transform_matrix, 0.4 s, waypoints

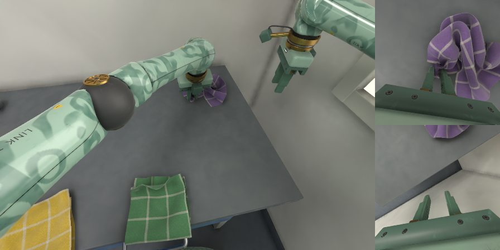R 580 -281 989, 0 1 -100, 99 -12 0, 36. L 648 -20 875, 24 5 -97, 21 -98 0, 17. Base. Head 0 52. Camera 158 0 1324, 62 0 -79, 0 -100 0
right matrix: 0.124 0.992 0.004 0.580 0.992 -0.124 0.006 -0.281 0.007 0.003 -1.000 0.989; gripper: 0.036
left matrix: 0.948 0.209 0.239 0.648 0.203 -0.978 0.052 -0.020 0.245 0.000 -0.970 0.875; gripper: 0.017
base: 0.000 0.000 0.000
head: -0.002 0.908

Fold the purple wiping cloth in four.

right matrix: 0.124 0.992 0.004 0.580 0.992 -0.124 0.006 -0.281 0.006 0.003 -1.000 0.989
left matrix: 0.947 0.210 0.242 0.649 0.203 -0.978 0.052 -0.020 0.248 0.000 -0.969 0.874
head: -0.001 0.908
